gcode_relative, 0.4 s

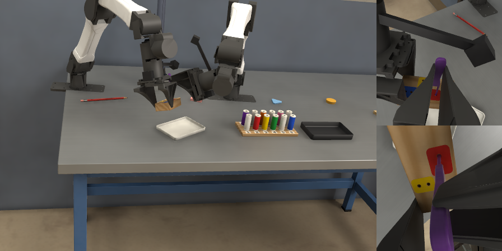R 419 8 114, 30 20 -93, 36 88 31, 50. L 361 33 183, -28 -82 -49, -86 44 -25, 12. Camera 1675 -85 690, -88 12 -45, 8 99 11

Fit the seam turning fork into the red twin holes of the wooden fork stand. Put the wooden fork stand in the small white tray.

T1 G91 G1 X0.0 Y0.0 Z0.0 A0.0 B0.0 C0.0 S39.6
T2 G91 G1 X3.7 Y2.6 Z-12.7 A-0.2 B-0.4 C-0.2 S1.9
